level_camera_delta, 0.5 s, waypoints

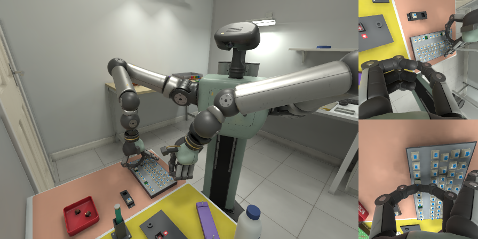R -191 502 607, 1 100 1, 78 -1 62, 0, tips 0 -9 129, 23 101 130, 0 6 131, -23 103 129. L -16 390 469, -42 87 27, -32 -41 85, 0, tips 0 -1 145, 23 -11 108, 0 -12 108, -23 -11 108. Base. Camera 540, 1 39 92, 100 -2 0

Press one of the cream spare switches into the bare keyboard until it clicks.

R501509499500500500501t500513491i500503497m500481487r500503497 L500500500t500500500i500500499m500500500r500499500 B500500500
